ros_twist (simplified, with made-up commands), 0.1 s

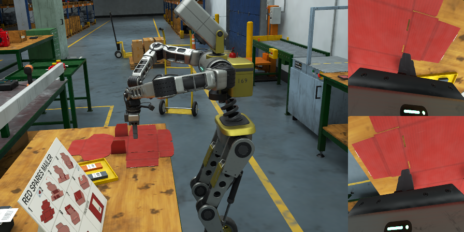R 449 -131 890, 1 0 -100, 1 100 0, 0. L 453 111 890, 1 0 -100, 2 100 0, 0. Base. Camera 391 1756 1514, -7 -95 -31, -100 9 -3

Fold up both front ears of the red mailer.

right_twist: {linear: {x: -0.177, y: -0.095, z: -0.027}, angular: {x: 0.00, y: 0.00, z: 0.00}}
right_gripper: {position: 0.000}
left_twist: {linear: {x: -0.172, y: 0.105, z: -0.027}, angular: {x: 0.00, y: 0.00, z: 0.00}}
left_gripper: {position: 0.000}
cmd_vel: {linear: {x: 0.000, y: 0.000}, angular: {z: 0.00}}
